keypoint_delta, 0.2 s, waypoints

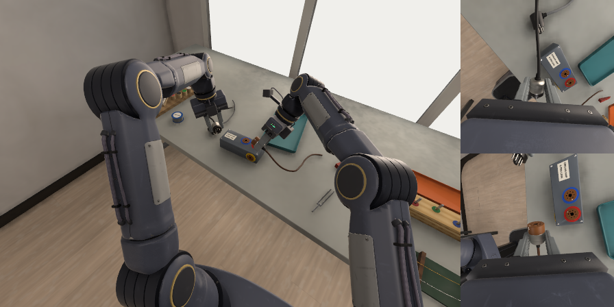R 100 521 496, -47 88 -9, 54 37 76, 30. L -51 520 588, 19 98 -3, 94 -17 30, 30. Camera 655, 0 75 66, 100 0 0

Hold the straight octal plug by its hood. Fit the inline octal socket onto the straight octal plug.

R499504494489492530459474481 L504497501487499486543492507
